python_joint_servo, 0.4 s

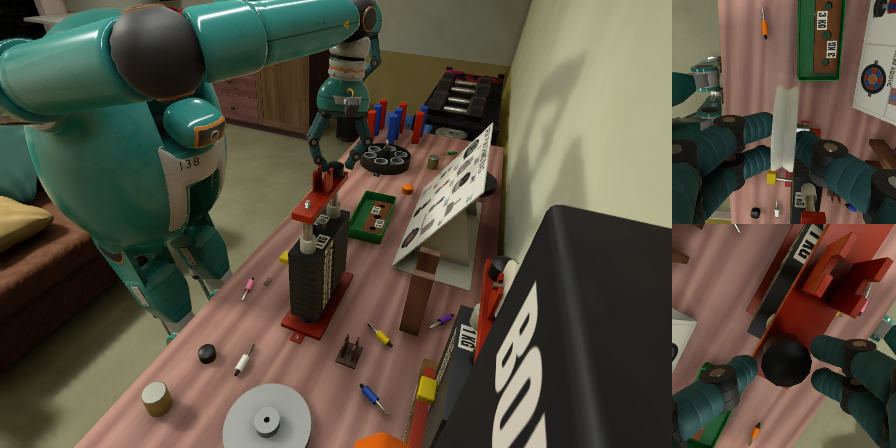R joints 111 31 -76 79 103 -99 -142, 462 1 319, -2 -11 -99, -83 -55 7, 32, tips 0 -25 146, 12 24 146, -12 25 147. L joints 130 72 -97 101 -56 93 51, 414 214 413, -4 0 -100, 100 -1 -4, 9, tips 0 13 145, 12 -13 146, -12 -13 146. Torso joints 480. Base. Camera 675 -569 623, -28 75 -60, 93 37 4
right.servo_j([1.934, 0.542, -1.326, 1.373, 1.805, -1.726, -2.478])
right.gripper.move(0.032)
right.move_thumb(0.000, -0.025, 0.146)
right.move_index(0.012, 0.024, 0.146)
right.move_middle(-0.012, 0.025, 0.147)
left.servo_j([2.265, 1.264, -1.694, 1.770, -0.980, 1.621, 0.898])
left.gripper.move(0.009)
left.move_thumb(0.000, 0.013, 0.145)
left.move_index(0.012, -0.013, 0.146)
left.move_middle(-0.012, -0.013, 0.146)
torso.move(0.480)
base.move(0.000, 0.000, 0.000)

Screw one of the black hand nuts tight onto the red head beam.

right.servo_j([1.918, 0.536, -1.315, 1.378, 1.784, -1.729, -2.666])
right.gripper.move(0.033)
right.move_middle(-0.012, 0.024, 0.147)
left.servo_j([2.263, 1.263, -1.695, 1.769, -0.979, 1.620, 0.897])
left.gripper.move(0.000)
left.move_thumb(0.000, -0.002, 0.138)
left.move_index(0.012, -0.001, 0.142)
left.move_middle(-0.012, -0.002, 0.142)
